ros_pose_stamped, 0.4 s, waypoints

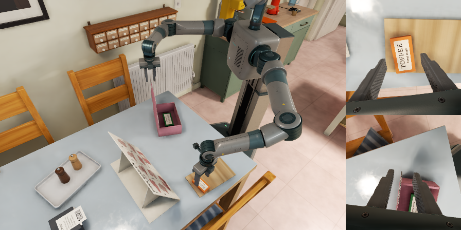R 674 -99 255, -1 -14 -99, -100 5 1, 39. L 529 596 73, 0 0 -100, -89 -46 0, 71. Base. Camera 834 1105 1100, -19 -69 -70, -97 24 2
right_pose: {position: {x: 0.6737, y: -0.0985, z: 0.2548}, orientation: {x: 0.687, y: -0.723, z: 0.046, w: 0.052}}
right_gripper: {position: 0.0390}
left_pose: {position: {x: 0.5287, y: 0.5957, z: 0.0729}, orientation: {x: 0.854, y: -0.520, z: 0.001, w: 0.001}}
left_gripper: {position: 0.0710}
base: {forward: 0.0000, left: 0.0000, turn_left: 0.000}

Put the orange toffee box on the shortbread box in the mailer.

right_pose: {position: {x: 0.6736, y: -0.0986, z: 0.2549}, orientation: {x: 0.687, y: -0.723, z: 0.045, w: 0.052}}
left_pose: {position: {x: 0.5290, y: 0.5961, z: 0.0241}, orientation: {x: 0.855, y: -0.518, z: 0.003, w: 0.000}}
base: {forward: -0.0001, left: 0.0000, turn_left: 0.000}
